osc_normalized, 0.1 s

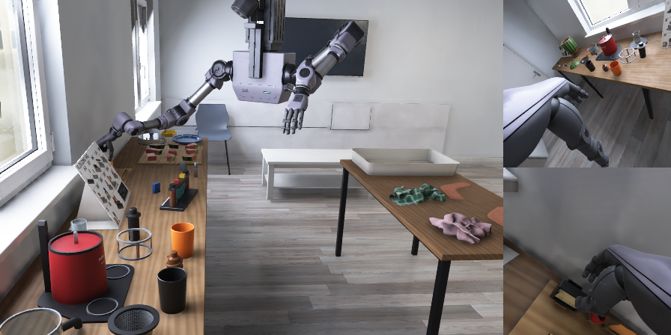R 493 -659 132, 0 0 -100, 53 -85 0, 37, tips 15 21 124, 23 73 126, 5 73 125, -11 40 66, -27 38 59. L 517 347 406, 0 0 -100, -100 0 0, 96, tips 15 12 123, 26 -105 124, 5 -106 125, -16 -106 122, -40 -102 103. Base. Camera 2163 918 743, -88 -39 -28, -42 91 3

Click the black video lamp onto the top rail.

[-0.005, 0.005, -0.050, 0.010, 0.009, -0.014, 0.24, 0.000, 0.000, 0.000, 0.000, 0.000, 0.000, 0.000, 0.000, 0.000, 0.000, 0.000, 0.000, 0.000, 0.000, 0.000, 0.000, 0.000, 0.000, 0.000, 0.000, 0.000, -1.00, 0.000, 0.000, 0.000, 0.000, 0.000, 0.000, 0.000, 0.000, 0.000, 0.000, 0.000, 0.000, 0.000, 0.000, 0.000, 0.000, 0.000, 0.000]
